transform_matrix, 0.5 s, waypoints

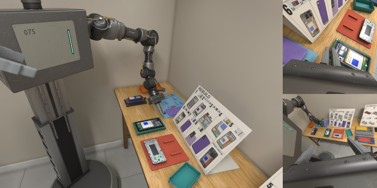R 368 -168 590, 10 81 -57, 99 -14 -3, 110. L 375 486 80, 64 -18 -74, -27 -96 0, 8. Base. Camera 805 -266 719, -54 67 -51, 77 64 2
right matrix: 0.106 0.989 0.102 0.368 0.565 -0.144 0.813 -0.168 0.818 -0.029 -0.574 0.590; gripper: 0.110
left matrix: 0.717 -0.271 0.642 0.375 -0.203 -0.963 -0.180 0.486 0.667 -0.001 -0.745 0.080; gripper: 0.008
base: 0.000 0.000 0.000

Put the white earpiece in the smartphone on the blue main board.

right matrix: 0.107 0.989 0.102 0.368 0.565 -0.145 0.812 -0.168 0.818 -0.029 -0.574 0.590
left matrix: 0.631 -0.535 0.562 0.384 -0.395 -0.845 -0.361 0.446 0.668 0.006 -0.744 0.050; gripper: 0.005
